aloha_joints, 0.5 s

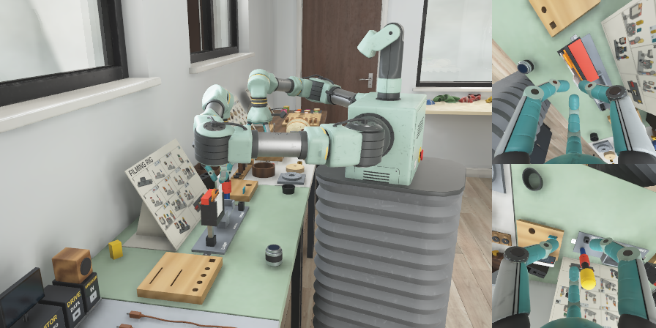R joints 97 34 -83 97 -127 124 110, 511 -164 252, 0 0 -100, 0 100 0, 55, tips 0 -35 146, 31 18 147, -31 18 146. L joints 93 38 -79 105 -134 133 33, 480 188 238, -2 5 -100, 97 24 0, 18, tips 0 17 146, 15 -8 146, -15 -8 146. Torso joints 432. Base. Camera -171 1250 670, 44 -84 -30, -89 -46 -2
[1.617, 0.656, -1.374, 1.827, -2.338, 2.315, 0.578, 0.13, 0.000, 0.017, 0.146, 0.015, -0.008, 0.146, -0.015, -0.008, 0.146, 1.693, 0.590, -1.448, 1.686, -2.208, 2.171, 1.923, 0.39, 0.000, -0.035, 0.146, 0.031, 0.018, 0.147, -0.031, 0.018, 0.146, 0.432, 0.000, 0.000, 0.000]

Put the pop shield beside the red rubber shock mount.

[1.638, 0.934, -1.323, 2.015, -2.256, 2.312, 0.503, 0.12, 0.000, 0.017, 0.146, 0.015, -0.008, 0.146, -0.015, -0.008, 0.146, 1.692, 0.590, -1.448, 1.684, -2.208, 2.170, 1.921, 0.39, 0.000, -0.035, 0.146, 0.031, 0.018, 0.147, -0.031, 0.018, 0.146, 0.431, 0.000, 0.000, 0.000]
